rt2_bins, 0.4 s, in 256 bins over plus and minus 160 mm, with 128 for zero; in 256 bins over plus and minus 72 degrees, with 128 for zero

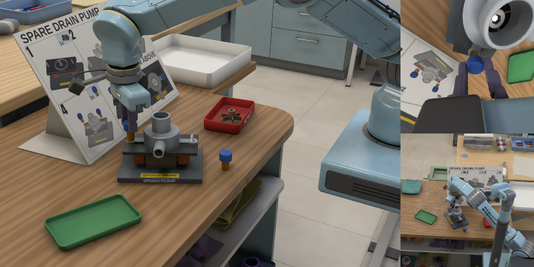R 528 424 105, 1 -1 -100, -86 52 -1, 25. Camera -48 1151 547, 43 -78 -46, -87 -49 1

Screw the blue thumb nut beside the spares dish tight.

0 128 128 128 128 129 128 115
